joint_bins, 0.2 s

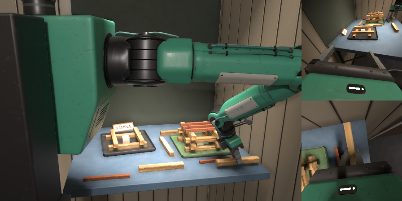R joints 80 88 -118 115 -135 66 -59, 387 -589 33, 11 -41 -91, -97 -25 0, 21. L joints -22 50 -4 121 111 -30 88, 447 242 113, 57 -79 -24, -81 -49 -31, 110. Torso joints 712. Base. Camera -540 -314 510, 96 8 -25, 8 -100 0

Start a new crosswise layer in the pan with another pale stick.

130 130 133 141 130 141 131 0 128 128 128 128 128 128 128 255 128 128 128 128
